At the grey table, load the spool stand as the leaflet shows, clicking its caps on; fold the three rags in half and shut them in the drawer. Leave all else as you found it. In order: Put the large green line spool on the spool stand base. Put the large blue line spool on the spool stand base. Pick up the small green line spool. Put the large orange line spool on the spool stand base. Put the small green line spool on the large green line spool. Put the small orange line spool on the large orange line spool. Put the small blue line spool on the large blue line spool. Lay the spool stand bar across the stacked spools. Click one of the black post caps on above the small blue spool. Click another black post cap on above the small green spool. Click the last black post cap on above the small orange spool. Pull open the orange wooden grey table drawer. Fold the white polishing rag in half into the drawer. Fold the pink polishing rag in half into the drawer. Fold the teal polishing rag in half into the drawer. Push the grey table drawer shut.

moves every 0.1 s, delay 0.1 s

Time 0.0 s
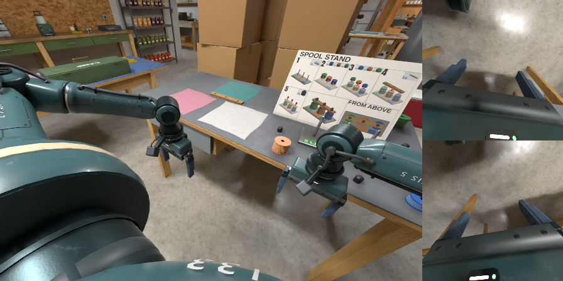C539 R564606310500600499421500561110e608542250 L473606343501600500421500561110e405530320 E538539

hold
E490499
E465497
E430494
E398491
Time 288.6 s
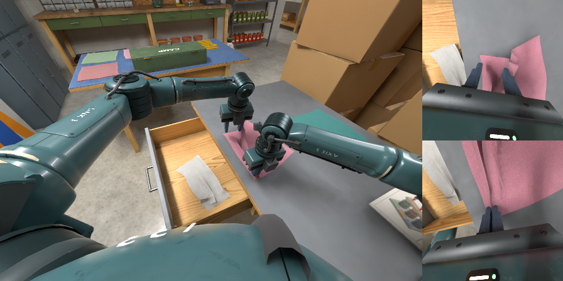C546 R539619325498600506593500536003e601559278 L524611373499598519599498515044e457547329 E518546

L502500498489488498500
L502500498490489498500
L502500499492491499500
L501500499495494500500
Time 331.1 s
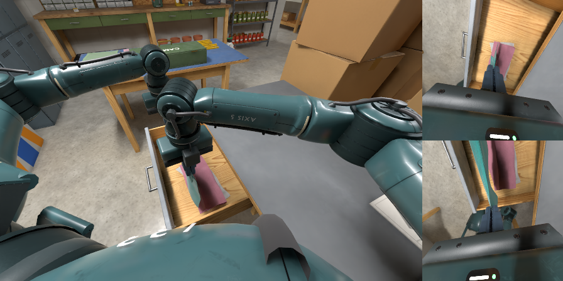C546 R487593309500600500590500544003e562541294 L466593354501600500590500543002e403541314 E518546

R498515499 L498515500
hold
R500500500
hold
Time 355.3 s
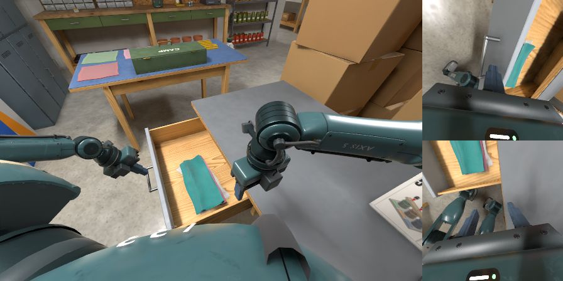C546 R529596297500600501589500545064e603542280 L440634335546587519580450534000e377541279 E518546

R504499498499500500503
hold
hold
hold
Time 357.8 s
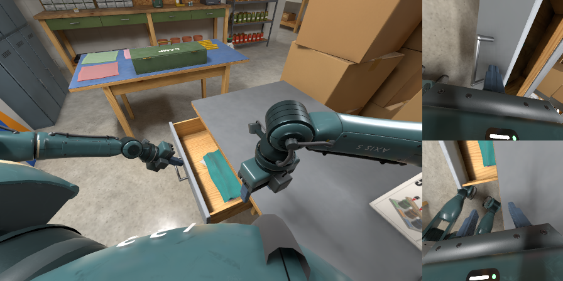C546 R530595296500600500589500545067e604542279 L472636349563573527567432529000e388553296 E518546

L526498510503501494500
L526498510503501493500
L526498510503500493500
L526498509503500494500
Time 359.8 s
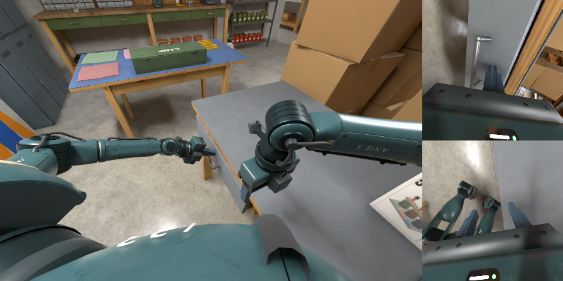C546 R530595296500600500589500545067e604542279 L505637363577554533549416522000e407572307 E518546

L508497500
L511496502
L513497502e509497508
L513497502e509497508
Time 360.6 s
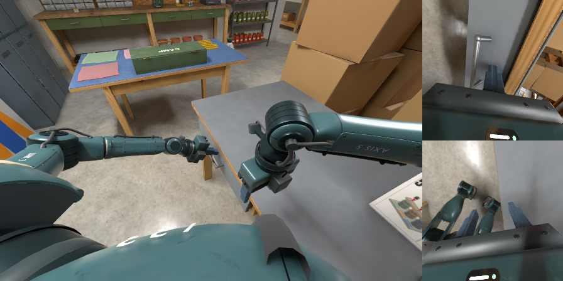C546 R530595296500600500589500545067e604542279 L509637365577554534549416522000e411571310 E518546

L510497501e506501503
L510497501e505502502
Le505503502
hold
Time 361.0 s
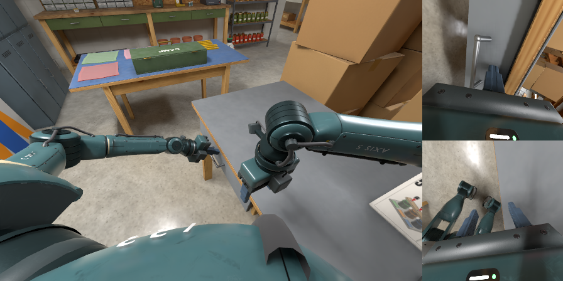C546 R531595296500600500589500545067e604542279 L509637365577554534549416522000e412571311 E518546

hold
R501500501500500500504 L500495497
R501501501500500500511 L490493493
L478492490
R499500499500500500510 L471491488500500501530
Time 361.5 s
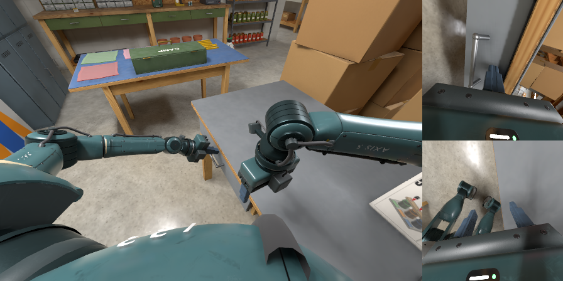C546 R530595296500600500589500545078e604542279 L506635364578553533549415521000e406570308 E518546

L469489487499500504500
R500500500500500500508 L470487485497501508540
L470484483495501511540
R500500500500500500508 L472482481495500512540
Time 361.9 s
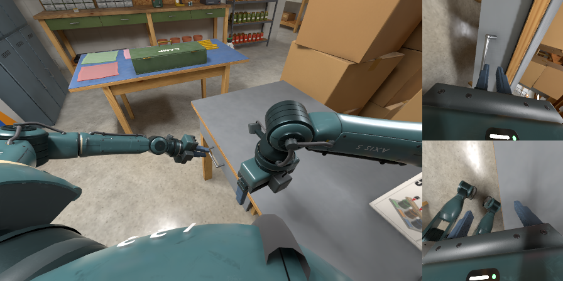C546 R530595296500600500589500545095e604542279 L495631359575558532553418522021e399562306 E518546

L475480480495500511540
R500500500500500500508 L479479480496500510540
L483479481496500509540
L486481484497500508540
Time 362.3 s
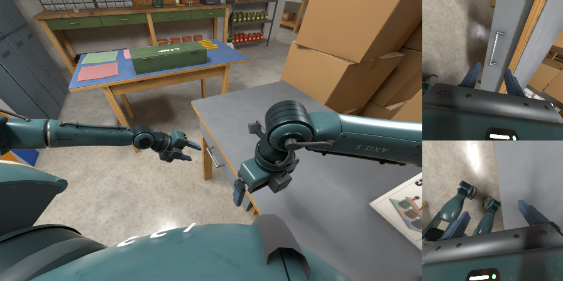C546 R530595296500600500589500545110e604542279 L485623351565571528565429527057e391550302 E518546

L492488490498501505540
L497495496499501502535
hold
hold
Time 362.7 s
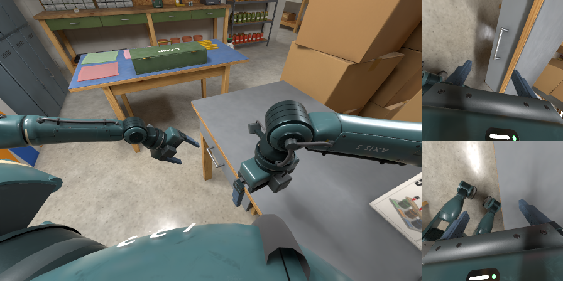C546 R530595296500600500589500545110e604542279 L481617346560576525571435529097e388547298 E518546

hold
hold
hold
hold
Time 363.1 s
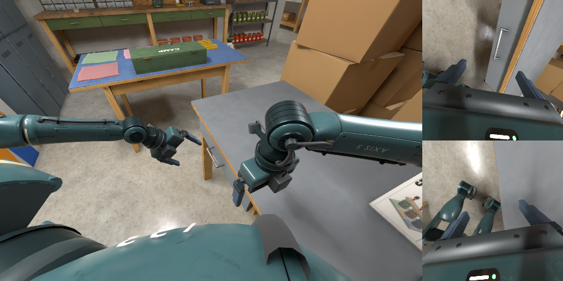C546 R530595296500600500589500545110e604542279 L481617346560576525571435529110e388547298 E518546

hold
hold
hold
hold
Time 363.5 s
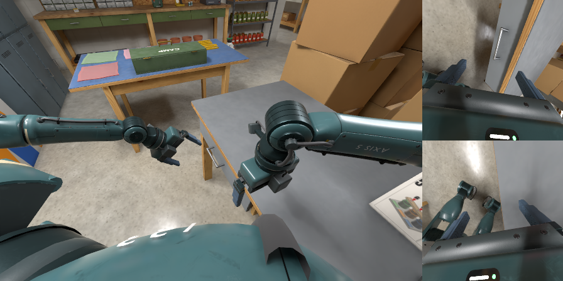C546 R530595296500600500589500545110e604542279 L481617346560576525571435529110e388547298 E518546

hold
hold
hold
hold
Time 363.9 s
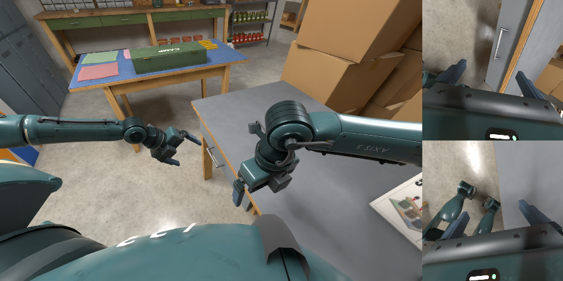C546 R530595296500600500589500545110e604542279 L481617346560576525571435529110e388547298 E518546

done
